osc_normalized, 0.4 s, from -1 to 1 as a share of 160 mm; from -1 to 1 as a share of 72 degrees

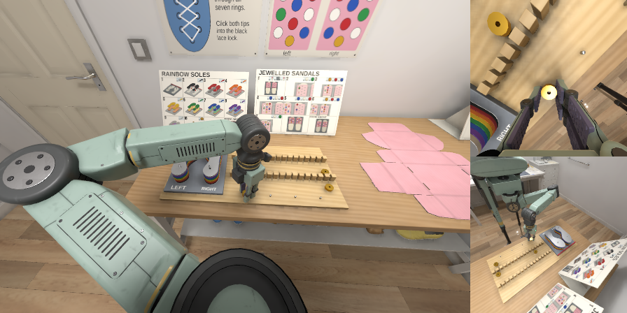R 531 -18 33, 0 0 -100, -78 -63 0, 25. Base. Head 3 45. Camera 237 4 496, 71 4 -71, 5 -100 0

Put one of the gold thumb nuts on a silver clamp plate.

[0.001, 0.006, 0.286, -0.001, 0.000, 0.014, 1.00, 0.000, 0.000, 0.000, 0.000, 0.000]
